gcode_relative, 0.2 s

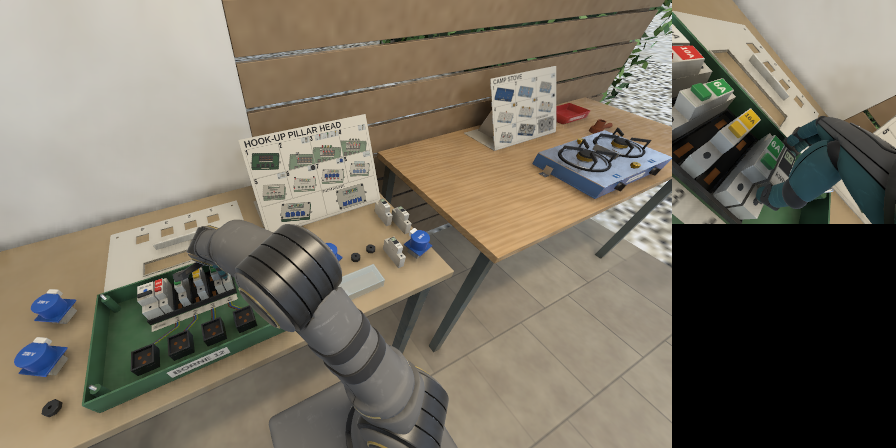R 543 202 68, 0 -2 -100, 100 1 0, 39, tips 13 8 104, 17 60 105, 4 60 105. Base. Camera 11 124 663, 65 -30 -70, -43 -90 0

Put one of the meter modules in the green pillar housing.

G91 G1 X-0.4 Y-0.1 Z7.0 A0.0 B0.0 C0.0 S24.3
